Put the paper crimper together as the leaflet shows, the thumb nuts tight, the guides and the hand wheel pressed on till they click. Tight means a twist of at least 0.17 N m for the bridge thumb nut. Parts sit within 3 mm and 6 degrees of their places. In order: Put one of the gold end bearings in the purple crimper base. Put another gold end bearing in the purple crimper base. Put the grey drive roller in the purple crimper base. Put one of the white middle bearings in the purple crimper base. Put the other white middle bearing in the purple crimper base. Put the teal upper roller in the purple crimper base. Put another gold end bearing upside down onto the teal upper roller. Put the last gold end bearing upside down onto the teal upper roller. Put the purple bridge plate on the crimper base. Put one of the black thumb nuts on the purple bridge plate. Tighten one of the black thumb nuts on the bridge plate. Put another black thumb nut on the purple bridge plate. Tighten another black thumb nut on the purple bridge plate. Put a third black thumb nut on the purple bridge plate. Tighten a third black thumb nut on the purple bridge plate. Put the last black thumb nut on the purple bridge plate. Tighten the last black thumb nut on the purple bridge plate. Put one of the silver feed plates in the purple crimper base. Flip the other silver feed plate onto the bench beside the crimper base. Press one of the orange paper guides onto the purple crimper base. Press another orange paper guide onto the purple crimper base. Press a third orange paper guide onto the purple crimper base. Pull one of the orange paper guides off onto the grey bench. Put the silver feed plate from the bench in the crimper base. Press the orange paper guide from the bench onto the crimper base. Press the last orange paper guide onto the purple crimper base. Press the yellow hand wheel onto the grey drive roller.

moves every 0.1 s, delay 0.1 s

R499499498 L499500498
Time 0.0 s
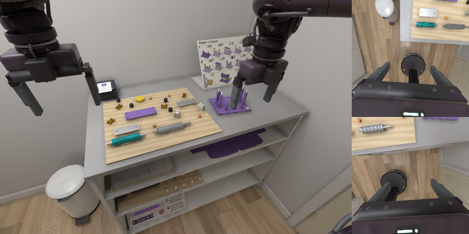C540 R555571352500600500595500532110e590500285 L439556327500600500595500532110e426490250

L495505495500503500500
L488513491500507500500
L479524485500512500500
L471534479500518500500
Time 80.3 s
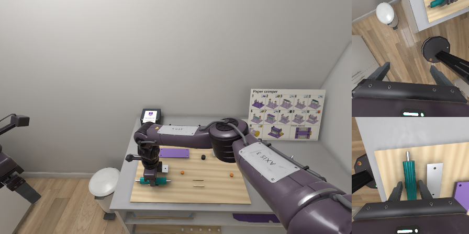C540 R474678351500600500501500600043e535576321 L404600302501600500589499455110e385513231

R502503499
hold
R501499499500500500478
hold
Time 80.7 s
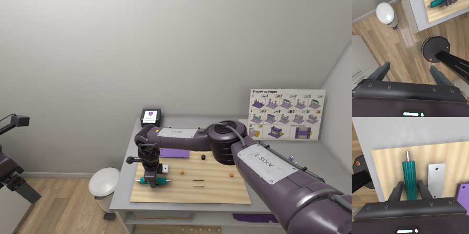C540 R475680351500600500501500600043e534578320 L404600302501600500589499455110e385513231

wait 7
R502499499
hold
hold
R503484499
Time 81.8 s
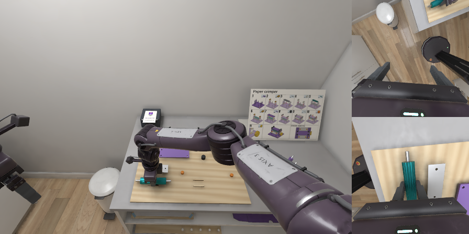C540 R474680351500600500501500600029e534578320 L404600302501600500589499455110e385513231

R505469499500499500500
R515459501500493500500
R528458502500485500500e532473511
R542465504500476500500e541473509
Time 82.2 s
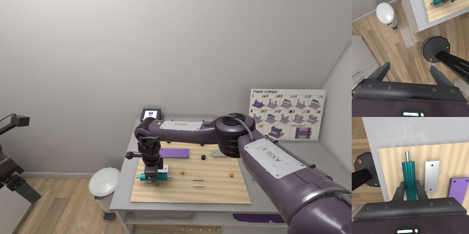C540 R477670351500600500497500600029e540572323 L404600302501600500589499455110e385513231

R553475505499469500500e546477505
R558481506499467500500e548481500
R558482507500467500500e547481496
R558483507500467500500e545481492
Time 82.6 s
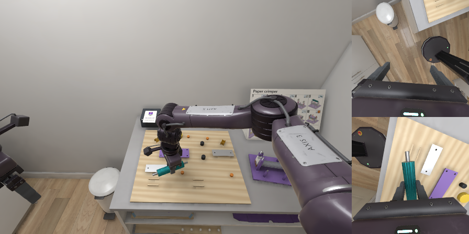C540 R498658353500600500455500589029e561562325 L404600302501600500589499455110e385513231

R559484506500466500500e544483489
R560484506500466500500e542484485
R560486506500467499500
R559489506500467499500
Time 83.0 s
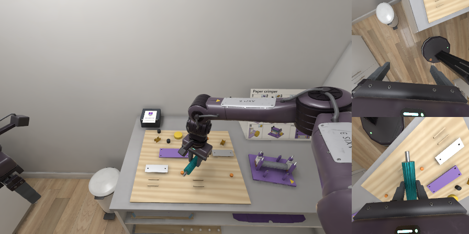C540 R523651357499600500417499556029e582554320 L404600302501600500589499455110e385513231

R558491506500467500500
R555492506500467500500
R554493506500466500500
R553494506500466499500
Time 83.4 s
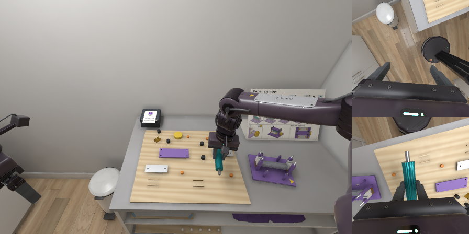C540 R548647360499600500400499509029e597551310 L404600302500600500589499455110e384513231

R553495506501466499500e517495484
R555497506501466500500e516496484
R556497505500466500500e512498487
R556498505500466500500
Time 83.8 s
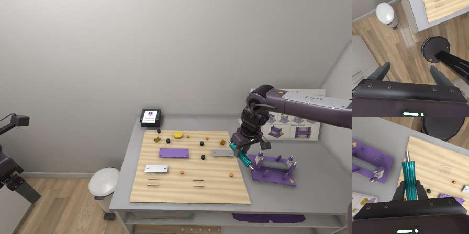C540 R572646363500600500409500458029e606549302 L403600302500600500589499455110e385513231

R556498506500466500500
R556498506500466499500
R555498506501466499500
R553500505501466500500
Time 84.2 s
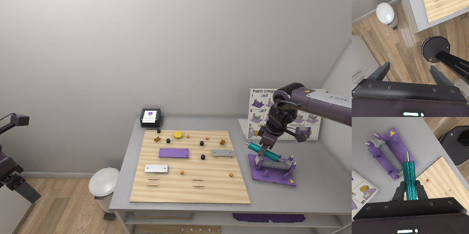C540 R597646366499600500441499419029e610549298 L403600302500600500589500455110e384512231

R548503504500468500500
R532512503500480499500
R514519501501492499500e493513509
R503513499
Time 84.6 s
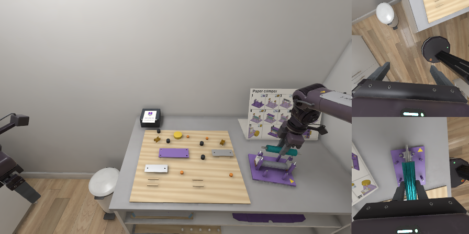C540 R617649369499600500480500402029e608550300 L403600302500600500589500455110e384513231

R500503497
hold
hold
R499498498
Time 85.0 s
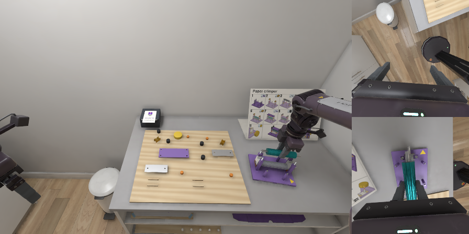C540 R619653369500600500482500402029e608553300 L403600302500600500589499455110e384513231

hold
R498498499
R497498499
R497498498
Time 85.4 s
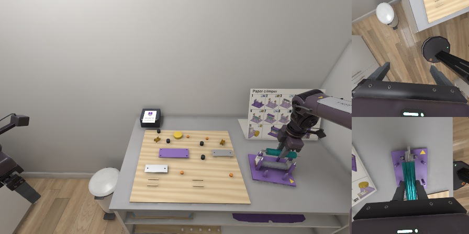C540 R618653369499600500482500402029e608553300 L403600302500600500589499455110e384513231

hold
hold
hold
hold
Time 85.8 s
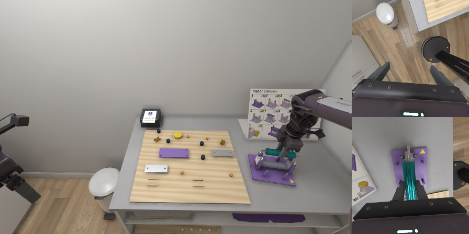C540 R618653369499600500482500402029e608553300 L403600302500600500589499455110e384513231

hold
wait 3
R498502497
R498507497
R499511497
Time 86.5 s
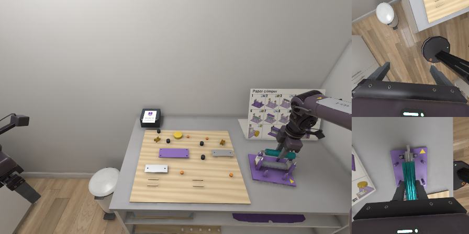C540 R618654368500600500482500402029e608553300 L403600302500600500589499455110e384513231

R499511498
R499511498500500500500
R499509499
R499507499
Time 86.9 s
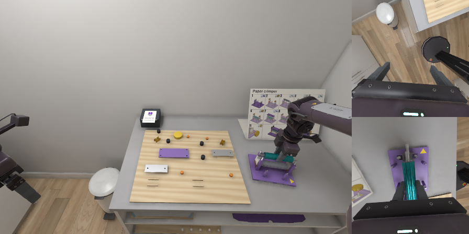C540 R618660368499600500482500402029e607555301 L403600302500600500589499455110e384513231

R499505498
R499502498
R499500498
R499500498
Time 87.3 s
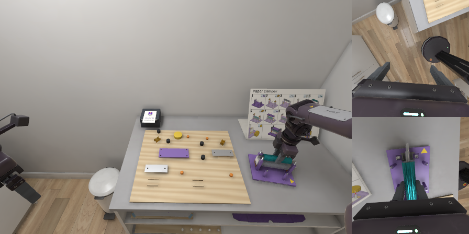C540 R618663368499600500482500402029e606557302 L403600302500600500589499455110e384513231

R499501499
hold
hold
hold
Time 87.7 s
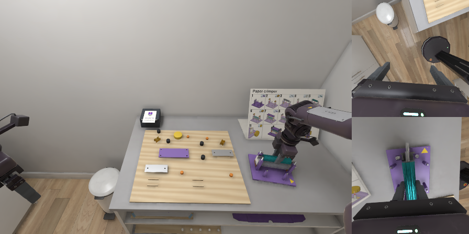C540 R618664368499600500482500402029e605557303 L403600302500600500589499455110e384513231

hold
hold
hold
R500497497
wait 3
R499500499
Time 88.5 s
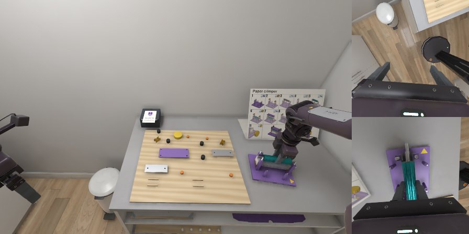C540 R618663368499600500482500402029e606557302 L403600302500600500589499455110e384513231

R499503498
R499505498
R499505498
R499502498
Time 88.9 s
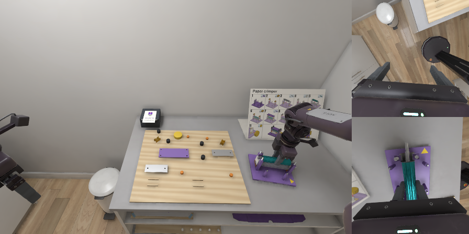C540 R618666368499600500482500402029e605558303 L403600302500600500589499455110e384513231

hold
hold
R499499498500500500510
hold
hold
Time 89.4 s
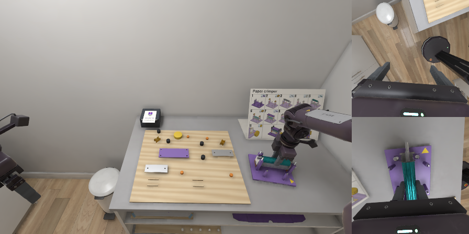C540 R618667368499600500482500402029e605559303 L403600302500600500589499455110e384513231

hold
R500496498
R500484498
R499470499
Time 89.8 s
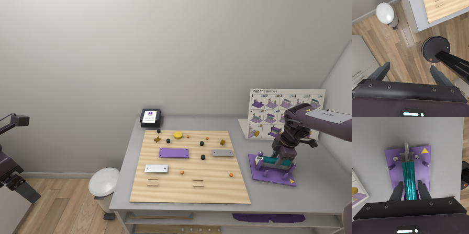C540 R618665368499600500482500402039e605558303 L403600302500600500589499455110e384513231

R496459499500499497500
R492456499499496493497
R485470501499490485500
R480488502498486478500
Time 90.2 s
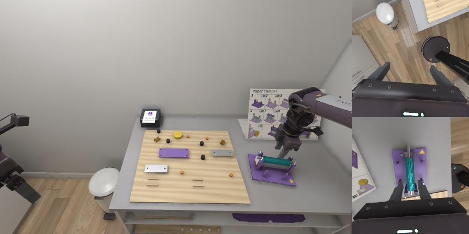C540 R616649369507600500486501401039e608552299 L403600302500600500589500455110e384513231

R481498503498487479500
R486500502499491484500
R493500500499495492500
hold
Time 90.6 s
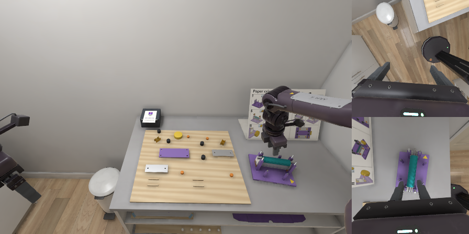C540 R609648370533594501504500400036e604550304 L404600302501600499589499455110e385513231

R501499497500500500500
hold
B500500501
B503502508
